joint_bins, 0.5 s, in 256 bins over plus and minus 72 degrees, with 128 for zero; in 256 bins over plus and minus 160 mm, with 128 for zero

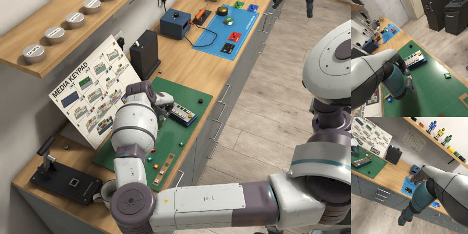R joints 102 132 -47 130 112 -70 12, 327 -561 405, 0 0 -100, 100 -9 0, 119, tips 21 -14 152, 30 130 154, 6 130 155. L joints 109 32 -89 98 102 -60 -37, 668 -51 74, 1 6 -100, 14 99 6, 1, tips 24 -41 133, 27 -71 135, 9 -55 81. Torso joints 439. Camera 262 696 1097, 27 -58 -77, -90 -43 1

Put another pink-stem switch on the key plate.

128 128 128 128 128 128 128 255 128 128 128 128 128 128 128 128 128 128 111 126 127 123 131 137 1 128 128 128 128 128 128 128 128 128 128
